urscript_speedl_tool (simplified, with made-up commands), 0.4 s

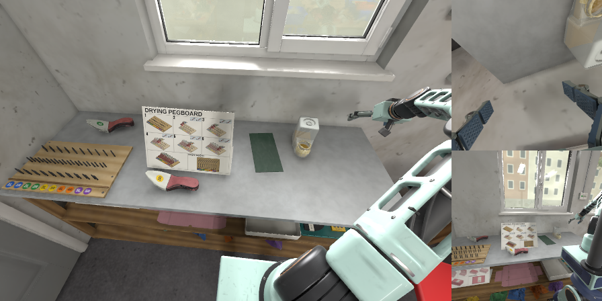R 630 532 642, 16 76 63, -97 1 24, 134. Base. Head 6 49. Camera 761, 0 75 66, 100 0 0

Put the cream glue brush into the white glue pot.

speedl(in_tool([-0.055, 0.136, 0.009, -0.19, 0.05, 0.43]), a=5)
rq_move(81)
set_base([0.000, 0.000, 0.000])
set_head([0.00, 0.00])
